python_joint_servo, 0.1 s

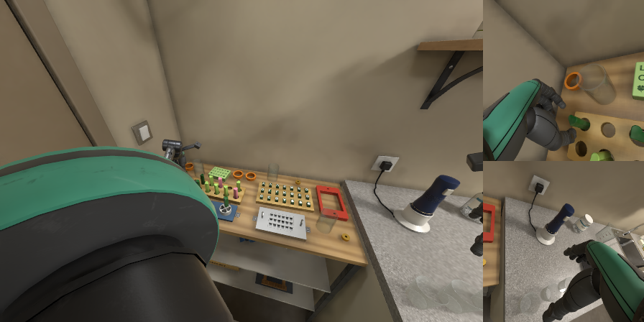R joints 83 36 -75 96 -126 81 -122, 562 -93 300, 0 0 -100, 100 0 0, 96, tips 15 -12 123, 21 106 124, 4 106 125, -13 107 122, -28 104 102. L joints -2 39 53 71 13 -67 19, 249 791 95, 0 1 -100, -31 -95 0, 24, tips 15 -19 124, 15 -74 126, 6 -43 74, -9 -40 66, -22 -39 60. Torso joints 414. Base. Head 51 34. Camera 59 69 612, 52 64 -57, 78 -63 -1
right.servo_j([1.453, 0.623, -1.316, 1.670, -2.203, 1.415, -2.125])
right.gripper.move(0.096)
right.move_thumb(0.015, -0.012, 0.123)
right.move_index(0.021, 0.106, 0.124)
right.move_middle(0.004, 0.106, 0.125)
right.move_ring(-0.013, 0.107, 0.122)
right.move_little(-0.028, 0.104, 0.102)
left.servo_j([-0.037, 0.684, 0.929, 1.248, 0.223, -1.166, 0.339])
left.gripper.move(0.024)
left.move_thumb(0.015, -0.019, 0.124)
left.move_index(0.015, -0.074, 0.126)
left.move_middle(0.006, -0.043, 0.074)
left.move_ring(-0.009, -0.040, 0.066)
left.move_little(-0.022, -0.039, 0.060)
torso.move(0.414)
base.move(0.000, 0.000, 0.000)
head.move(0.888, 0.599)

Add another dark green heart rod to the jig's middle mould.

right.servo_j([1.453, 0.621, -1.316, 1.668, -2.203, 1.415, -2.126])
left.servo_j([-0.036, 0.679, 0.923, 1.241, 0.218, -1.153, 0.341])
left.gripper.move(0.023)
left.move_thumb(0.015, -0.021, 0.124)
left.move_index(0.015, -0.072, 0.126)
left.move_middle(0.006, -0.043, 0.075)
left.move_little(-0.021, -0.039, 0.059)
head.move(0.886, 0.600)
